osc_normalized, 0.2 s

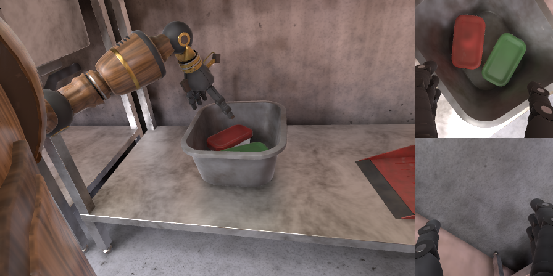R 579 -237 98, 0 0 -100, 0 100 0, 126, tips 0 -75 145, 23 74 147, 0 74 147, -23 74 147. L 555 587 238, 34 4 -94, 10 -100 -1, 126, tips 0 75 145, 23 -74 146, 0 -74 147, -23 -74 146. Camera 183 -57 572, 40 76 -51, 84 -53 -13

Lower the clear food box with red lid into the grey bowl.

done
